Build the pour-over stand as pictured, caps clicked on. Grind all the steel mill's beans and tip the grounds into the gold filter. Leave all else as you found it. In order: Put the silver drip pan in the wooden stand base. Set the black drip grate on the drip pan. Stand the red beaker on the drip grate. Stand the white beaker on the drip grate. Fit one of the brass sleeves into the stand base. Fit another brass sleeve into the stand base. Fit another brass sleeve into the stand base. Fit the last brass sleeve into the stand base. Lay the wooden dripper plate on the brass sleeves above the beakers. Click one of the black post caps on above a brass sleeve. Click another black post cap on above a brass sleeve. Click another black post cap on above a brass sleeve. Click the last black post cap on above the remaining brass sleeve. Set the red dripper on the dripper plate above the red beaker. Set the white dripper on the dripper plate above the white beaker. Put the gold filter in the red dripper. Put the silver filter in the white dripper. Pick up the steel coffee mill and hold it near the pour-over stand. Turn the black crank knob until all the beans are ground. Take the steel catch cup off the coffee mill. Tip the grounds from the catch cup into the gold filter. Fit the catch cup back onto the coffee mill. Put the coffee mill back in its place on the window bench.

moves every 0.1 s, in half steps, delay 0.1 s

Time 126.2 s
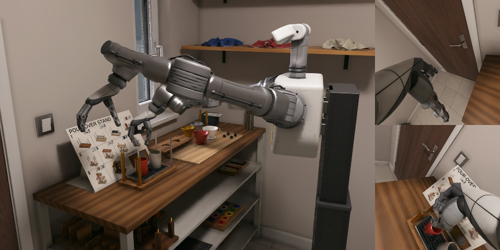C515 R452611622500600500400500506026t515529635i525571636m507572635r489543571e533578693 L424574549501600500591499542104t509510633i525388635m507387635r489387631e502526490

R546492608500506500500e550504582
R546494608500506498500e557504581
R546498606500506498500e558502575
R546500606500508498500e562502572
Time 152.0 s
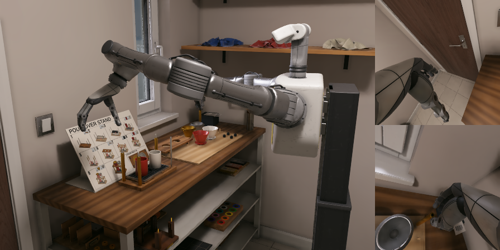C515 R523624833500600500453500588025t515530634i526572635m506572636r489543571e594570742 L425573549500600500591500542104t509510633i525388635m507387635r489387631e502526490

R503532496
R504530499
R505522497
R503512494
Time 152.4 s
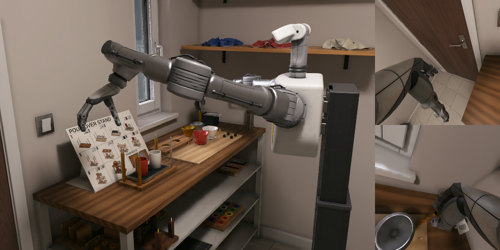C515 R523630833500600500453500588025t515530634i526572635m506572636r489543571e592574742 L425573549500600500591500542104t509510633i525388635m507387635r489387631e502526490

hold
hold
Rt500503500i500498500m500498500
Rt501506500i500495500m500494500
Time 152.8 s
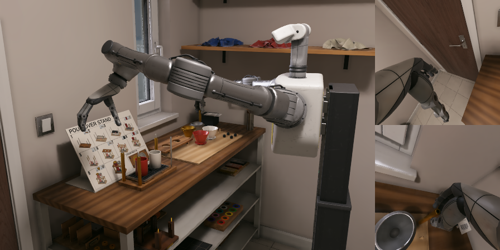C515 R523632833500600500453500588024t515530634i526571635m506571636r489543571e592574742 L425573549500600500591500542104t509510633i525388635m507387635r489387631e502526490

Ri500495500
Rt501505500i500495500m500494500
Rt501504500i500495500m500494500
Rt501504500i500495500m500494500
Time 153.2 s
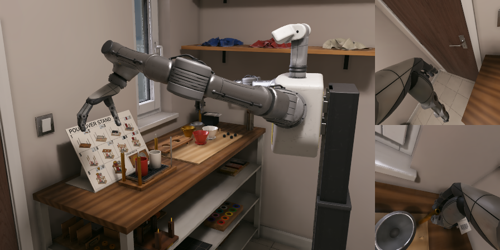C515 R523632833500600500453500588011t516537634i526565636m506563636r489543571e592574741 L425573549500600500591500542104t509510633i525388635m507387635r489387631e502526490

Rt501505500i500494500m500494500
Rt500502499i499498499m500498499
Rt501508497i499497498m500497497r500500499
Rt501513495i499496497m500495496r500500497
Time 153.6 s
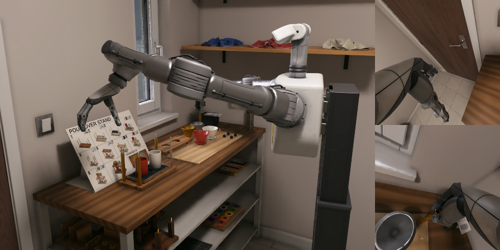C515 R523631833500600500453500588008t516537635i526562636m507561636r489543571e592574742 L425573549500600500591500542104t509510633i525388635m507387635r489387631e502526490

Rt501515495i499494498m500493497
Rt501514495i498493498r500500497
Rt501513496r500500497
Rt501513496r500500497
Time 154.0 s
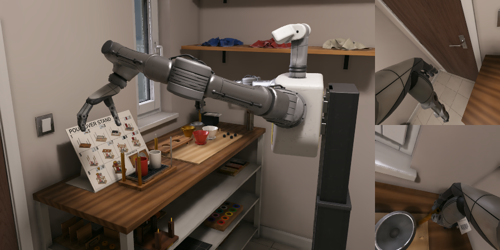C515 R523632833500600500453500588006t517539634i526563635m507561635r489543567e592574741 L425573549500600500591500542104t509510633i525388635m507387635r489387631e502526490

Rt501513496r500500497
Rt501513496r500501497
R503490496t501513496r500501497
R503484496t501513496r500501497
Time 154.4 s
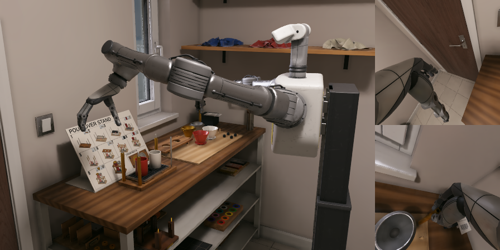C515 R523631833500600500453500588006t517539634i525562635m507560635r489544563e592574742 L425573549500600500591500542104t509510633i525388635m507387635r489387631e502526490

R503474494t501513496r500501498
R501466494t501513496
R502452490500498500500t501513496r500502499
R500442486500496500500t501513496
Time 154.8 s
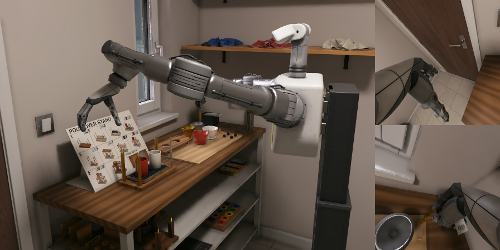C515 R523626833500600500453500588006t517539634i525562635m507560635r489545561e593572742 L425573549500600500591500542104t509510633i525388635m507387635r489387631e502526490

R498434475500494500500t501513496e525466506
R493430460500492500500t501513496e533462510
R489430445500490500500t501513496i499493498
R484432430500488502500t500513496
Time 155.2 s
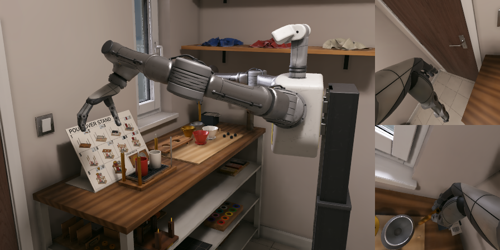C515 R522613827500600501449500586006t517539634i525562635m507560636r489547560e600565744 L425573549500600500591500542104t509510633i525388635m507387635r489387631e502526490

R480440415498486502500t500513496
R478448405498484500500t500513495
R476456396498482500500t500513495
R474462394498482500500t500513495
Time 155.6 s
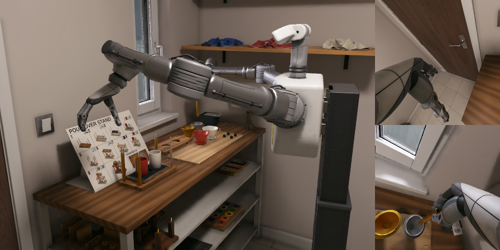C515 R518602810500600501441499580006t517539634i526562636m507560636r489547560e611558746 L425573549500600500591500542104t509510633i525388635m507387635r489387631e502526490

R472466392498480500500t500513496e516476499
R472470392498480500500t500513496
R472472392498480502500t500513496
R473476390498480500500t500513496
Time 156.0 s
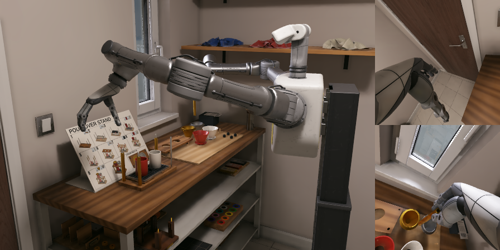C515 R511595785500600501429499570006t517539634i526562636m507560636r489547560e617552746 L425573549500600500591500542104t509510633i525388635m507387635r489387631e502526490

R474478392498478500500t500513496
R472478392498478500500t500513496
R473478390498478500500t500513496
R473480390498478500500t500513496
